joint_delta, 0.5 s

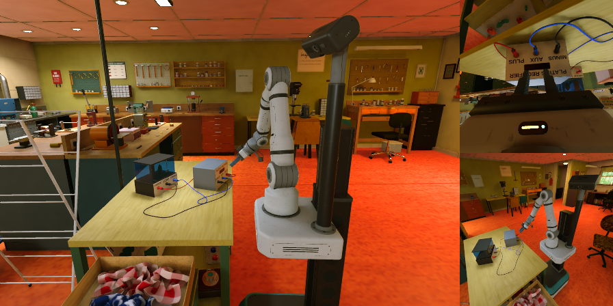R joints 77 9 140 85 37 -134, 280 -363 141, 67 -22 -71, 31 95 0, 29. Torso joints 490. Base. Camera 224 998 569, 5 -96 -26, -100 -5 -1

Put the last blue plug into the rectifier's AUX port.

R543432498385538601500 B500500500
